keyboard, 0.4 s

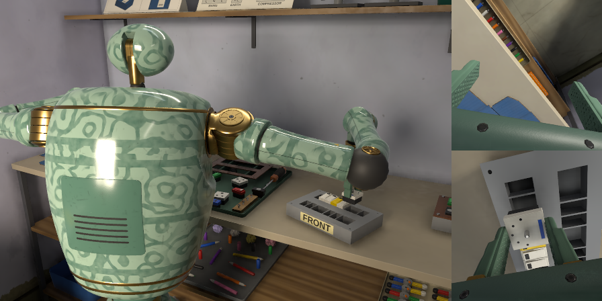R 369 493 1093, -1 100 1, -76 0 -65, 43. L -510 470 1366, 0 100 -1, -98 0 -20, 110. Base. Camera 595, -1 31 95, 100 2 0

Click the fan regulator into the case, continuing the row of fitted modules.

R> d3 f7 s4 e1 x9
